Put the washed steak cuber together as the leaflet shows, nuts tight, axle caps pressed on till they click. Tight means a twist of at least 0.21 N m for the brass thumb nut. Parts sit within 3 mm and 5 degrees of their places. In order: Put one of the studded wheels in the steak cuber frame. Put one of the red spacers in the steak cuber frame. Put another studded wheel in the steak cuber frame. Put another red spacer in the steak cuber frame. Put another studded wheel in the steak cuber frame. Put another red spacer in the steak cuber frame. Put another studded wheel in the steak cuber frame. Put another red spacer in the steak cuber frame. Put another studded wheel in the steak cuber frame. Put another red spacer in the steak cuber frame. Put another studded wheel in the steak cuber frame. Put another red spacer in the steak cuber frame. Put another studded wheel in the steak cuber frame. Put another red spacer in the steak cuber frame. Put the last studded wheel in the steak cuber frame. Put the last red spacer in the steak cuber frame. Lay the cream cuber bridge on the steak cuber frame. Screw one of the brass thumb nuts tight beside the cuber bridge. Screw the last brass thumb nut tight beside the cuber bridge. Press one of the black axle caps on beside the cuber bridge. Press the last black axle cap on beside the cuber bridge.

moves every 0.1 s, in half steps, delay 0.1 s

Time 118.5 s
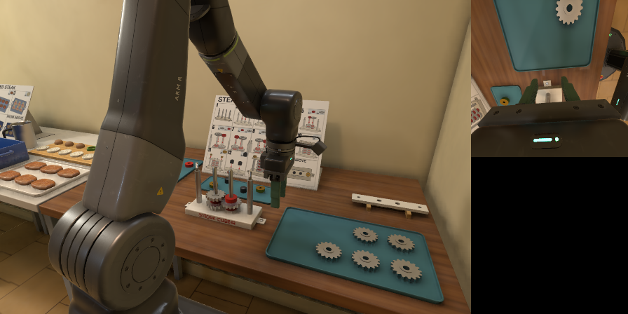C522 R525589400500600500463500407066e480460360

R575520425
R575522425
R568532434
R556540445
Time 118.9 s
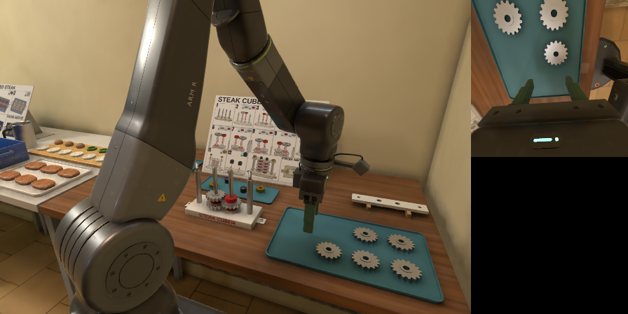C522 R541595384500600500463500407066e491463359

R537536464
R519528481
R507514493
R501504496
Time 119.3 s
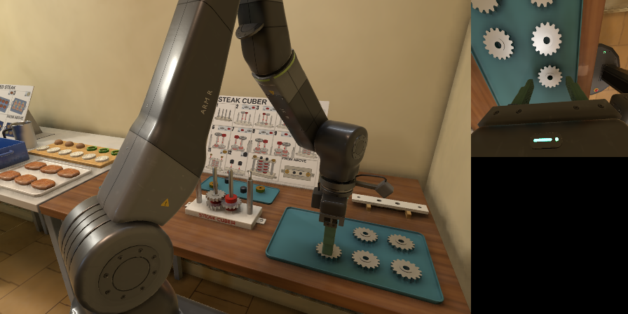C522 R547601379500600500463500407066e498466360

hold
hold
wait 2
R498498502
R496498501
